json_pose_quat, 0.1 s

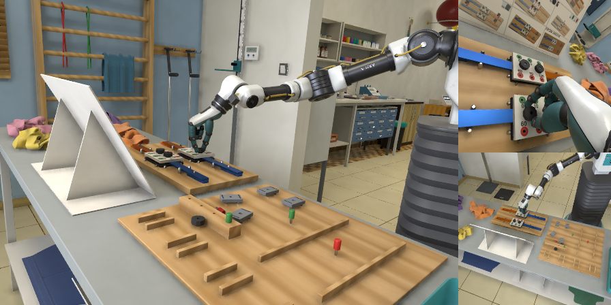R 386 -758 62, 0 0 -100, 64 -77 0, 1, tips 2 35 125, 29 57 126, 7 44 69, -10 42 62, -22 41 56. Base. Camera 1264 -149 315, -84 -48 -24, -51 86 7
{"arm": {"position": [0.386, -0.758, 0.062], "rotation": [0.000, 0.940, 0.341, 0.001], "gripper": 0.001, "thumb": [0.002, 0.035, 0.125], "index": [0.029, 0.057, 0.126], "middle": [0.007, 0.044, 0.069], "ring": [-0.010, 0.042, 0.062], "little": [-0.022, 0.041, 0.056]}, "base": [0.000, 0.000, 0.000]}

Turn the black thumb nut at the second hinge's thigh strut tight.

{"arm": {"position": [0.386, -0.758, 0.061], "gripper": 0.000, "thumb": [0.012, 0.042, 0.123], "index": [0.023, 0.048, 0.123], "middle": [0.007, 0.044, 0.068], "little": [-0.021, 0.041, 0.055]}}
